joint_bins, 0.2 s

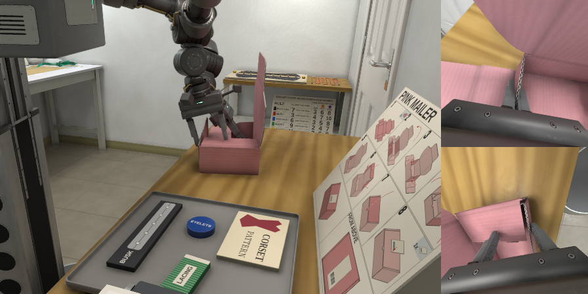R joints 93 -7 -122 105 -65 -20 116, 444 -17 79, 27 -3 -96, -96 7 -27, 68. L joints 77 28 -123 106 -30 -56 -39, 545 171 22, 62 -8 -78, -13 -99 -1, 2. Torso joints 776. Base. Camera 430 -897 383, 4 94 -35, 100 -4 3

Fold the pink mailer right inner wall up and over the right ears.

127 130 129 123 131 135 120 157 128 128 128 128 128 128 128 0 128 128 128 128
